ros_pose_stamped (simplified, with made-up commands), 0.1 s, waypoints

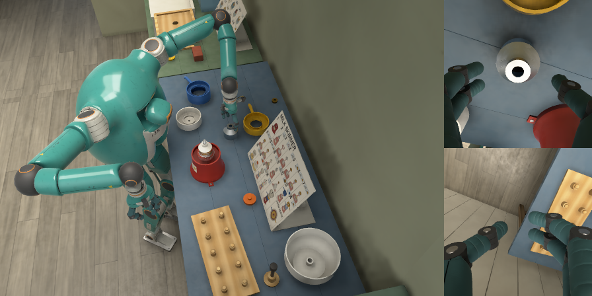R 331 -417 322, -1 1 -100, 50 87 0, 24, tips 0 -21 145, 12 20 146, -12 20 146. L 357 265 96, 0 0 -100, 77 -64 0, 81, tips 0 50 145, 12 -48 147, -12 -49 147. Base. Camera 862 -899 1470, -27 57 -78, 92 39 -4
right_pose: {position: {x: 0.3310, y: -0.4175, z: 0.3222}, orientation: {x: -0.259, y: -0.966, z: -0.004, w: 0.005}}
right_gripper: {position: 0.0239}
right_thumb: {thumb_x: 0.0000, thumb_y: -0.0211, thumb_z: 0.1450}
right_index: {index_x: 0.0115, index_y: 0.0201, index_z: 0.1461}
right_middle: {middle_x: -0.0115, middle_y: 0.0197, middle_z: 0.1461}
left_pose: {position: {x: 0.3572, y: 0.2653, z: 0.0963}, orientation: {x: -0.907, y: -0.422, z: 0.001, w: 0.001}}
left_gripper: {position: 0.0808}
left_thumb: {thumb_x: 0.0000, thumb_y: 0.0496, thumb_z: 0.1453}
left_index: {index_x: 0.0115, index_y: -0.0480, index_z: 0.1466}
left_middle: {middle_x: -0.0115, middle_y: -0.0485, middle_z: 0.1466}
base: {forward: 0.0000, left: 0.0000, turn_left: 0.000}

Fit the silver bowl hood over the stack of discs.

right_pose: {position: {x: 0.3310, y: -0.4175, z: 0.3222}, orientation: {x: -0.263, y: -0.965, z: -0.001, w: 0.002}}
right_gripper: {position: 0.0244}
right_thumb: {thumb_x: 0.0000, thumb_y: -0.0211, thumb_z: 0.1452}
right_index: {index_x: 0.0115, index_y: 0.0210, index_z: 0.1461}
right_middle: {middle_x: -0.0115, middle_y: 0.0201, middle_z: 0.1460}
left_pose: {position: {x: 0.3572, y: 0.2653, z: 0.0513}, orientation: {x: -0.907, y: -0.422, z: 0.001, w: 0.002}}
left_gripper: {position: 0.0812}
left_thumb: {thumb_x: 0.0000, thumb_y: 0.0495, thumb_z: 0.1452}
left_index: {index_x: 0.0115, index_y: -0.0486, index_z: 0.1465}
left_middle: {middle_x: -0.0115, middle_y: -0.0488, middle_z: 0.1466}
base: {forward: -0.0002, left: 0.0003, turn_left: 0.000}
